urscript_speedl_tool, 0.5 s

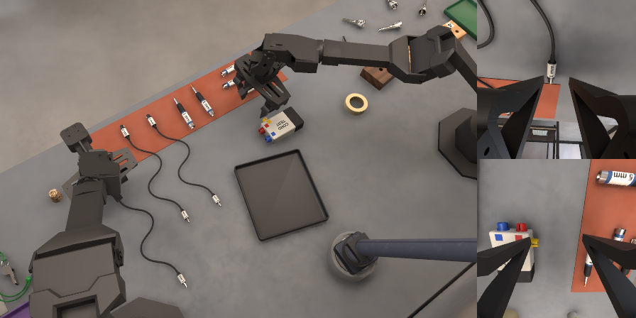R 79 881 602, -9 100 -2, -65 -4 76, 66. L -255 897 385, -15 97 20, -79 0 -61, 32. Camera 936, 4 89 45, 100 -5 0

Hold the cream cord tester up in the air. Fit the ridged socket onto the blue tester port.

speedl(in_tool([-0.056, -0.068, -0.010, 0.01, -0.06, 0.07]), a=5) # right
rq_move(0) # right
speedl(in_tool([0.000, 0.000, 0.000, 0.00, 0.00, 0.00]), a=5) # left
rq_move(131) # left
